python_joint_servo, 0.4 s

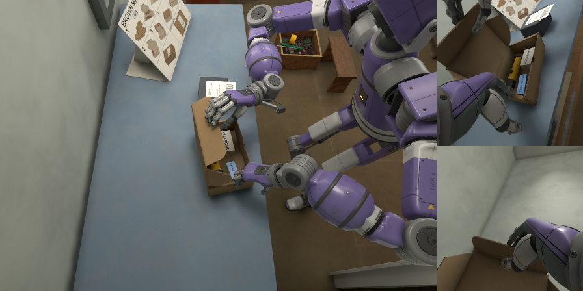R joints 90 31 -87 118 -37 -61 108, 556 68 249, 75 50 -42, 48 2 88, 32, tips 15 26 125, 21 73 125, 4 72 126, -13 72 122. L joints 95 70 -80 123 63 -55 13, 467 216 96, 5 16 -99, -74 67 7, 60, tips 15 -9 124, 22 -85 125, 4 -84 125, -12 -85 122. Torso joints 425. Base. Camera 660 484 948, -12 -44 -89, -98 19 4
right.servo_j([1.564, 0.549, -1.512, 2.060, -0.654, -1.065, 1.890])
right.gripper.move(0.032)
right.move_thumb(0.015, 0.026, 0.125)
right.move_index(0.021, 0.073, 0.125)
right.move_middle(0.004, 0.072, 0.126)
right.move_ring(-0.013, 0.072, 0.122)
left.servo_j([1.665, 1.223, -1.396, 2.147, 1.094, -0.956, 0.231])
left.gripper.move(0.060)
left.move_thumb(0.015, -0.009, 0.124)
left.move_index(0.022, -0.085, 0.125)
left.move_middle(0.004, -0.084, 0.125)
left.move_ring(-0.012, -0.085, 0.122)
torso.move(0.425)
base.move(0.000, 0.000, 0.000)

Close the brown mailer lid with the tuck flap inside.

right.servo_j([1.807, 0.688, -1.461, 2.336, 0.126, -1.272, 1.586])
right.gripper.move(0.061)
right.move_thumb(0.015, 0.009, 0.125)
right.move_index(0.021, 0.084, 0.126)
right.move_middle(0.004, 0.085, 0.126)
right.move_ring(-0.013, 0.085, 0.122)
left.servo_j([1.735, 1.289, -1.312, 1.880, 1.643, -0.944, -0.168])
left.gripper.move(0.061)
left.move_index(0.021, -0.085, 0.125)
left.move_ring(-0.013, -0.085, 0.121)
